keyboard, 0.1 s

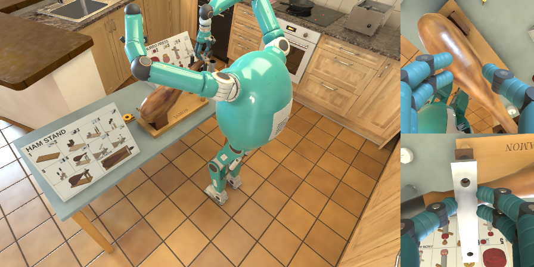R 43 664 1183, -3 100 1, -71 -2 -70, 19, tips 0 -19 145, 12 17 146, -12 17 146. L -265 623 1024, 2 100 -1, -3 1 100, 32, tips 0 25 145, 12 -24 146, -12 -23 147. Base. Camera 1788, 3 75 66, 100 -5 0

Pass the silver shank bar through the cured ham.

R> f2 s1 x15
